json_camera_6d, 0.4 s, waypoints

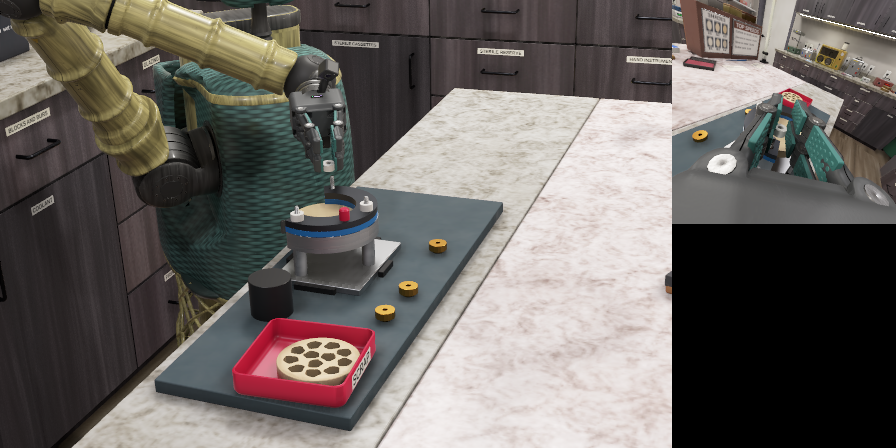R -13 -105 1535, 13 53 -84, -99 10 -9, 16. Camera 1700, -5 -92 -40
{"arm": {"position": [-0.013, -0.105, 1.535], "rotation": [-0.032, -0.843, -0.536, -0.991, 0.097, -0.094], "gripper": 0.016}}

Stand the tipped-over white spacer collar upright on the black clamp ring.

{"arm": {"position": [-0.010, -0.105, 1.540], "rotation": [-0.050, -0.913, -0.406, -0.980, 0.122, -0.156], "gripper": 0.000}}
